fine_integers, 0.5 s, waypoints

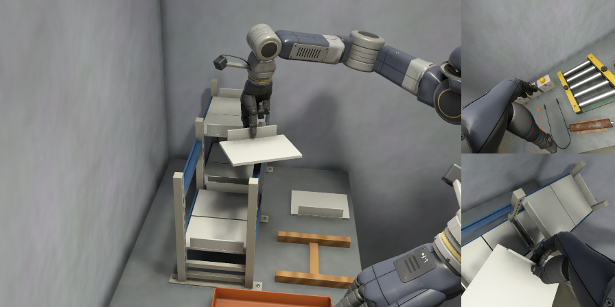R 535 -354 1184, -8 42 -90, 17 -89 -43, 1, tips 15 41 124, 24 56 125, 6 58 124, -10 42 56, -22 41 51. L 435 401 1309, 0 0 -100, -100 0 0, 96, tips 15 12 123, 21 -106 124, 4 -106 125, -13 -107 122, -28 -104 102. Base. Camera 636 831 1812, -3 -86 -51, -100 3 1
53497,-35376,118381,-26862,-2498,575,80,1471,4119,12387,2401,5630,12533,630,5769,12416,-993,4238,5588,-2179,4147,5063,43467,40140,130883,22194,-22200,-15,9600,1505,1204,12307,2108,-10569,12422,401,-10622,12529,-1251,-10689,12155,-2811,-10437,10222,0,0,0

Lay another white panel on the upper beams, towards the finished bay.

59325,-38025,116243,-26753,1676,-444,0,1685,5606,11824,2218,4791,12195,533,5171,12118,-1006,4254,5575,-2141,4149,5051,43409,40144,130894,22188,-22194,-6,9600,1505,1204,12307,2108,-10569,12422,401,-10622,12529,-1251,-10689,12155,-2811,-10437,10222,10,45,6
